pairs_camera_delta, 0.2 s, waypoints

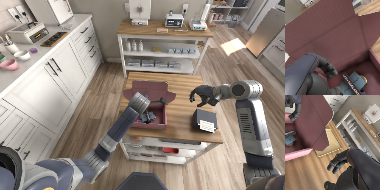R 284 40 616, 0 63 78, -47 -69 55, 24, tips 15 27 124, 24 66 126, 6 67 125, -10 40 66, -21 39 60. L 17 77 683, 10 64 76, 5 76 -65, 24, tips 15 -27 124, 23 -66 126, 7 -67 125, -10 -40 66, -22 -39 59. Base. Head 4 50. Camera 1510, 0 -64 -77

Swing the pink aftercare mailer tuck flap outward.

R: position x=-33 y=-24 z=-14 rotation rx=+3.6 ry=+4.8 rz=+7.4 grip=+1 thumb thumb_x=+0 thumb_y=+0 thumb_z=+0 index index_x=+0 index_y=+0 index_z=+0 middle middle_x=+0 middle_y=+0 middle_z=+0 ring ring_x=+0 ring_y=+0 ring_z=-1 little little_x=+0 little_y=+0 little_z=+0 | L: position x=-53 y=-7 z=+1 rotation rx=+0.0 ry=+4.0 rz=-2.1 grip=+1 thumb thumb_x=+0 thumb_y=-1 thumb_z=+0 index index_x=+0 index_y=+0 index_z=+0 middle middle_x=+0 middle_y=+0 middle_z=+0 ring ring_x=-1 ring_y=+0 ring_z=+0 little little_x=+0 little_y=+0 little_z=+0 | base forward=+0 left=+0 turn_left=+0.0 | head pan=-0.1 tilt=+0.0
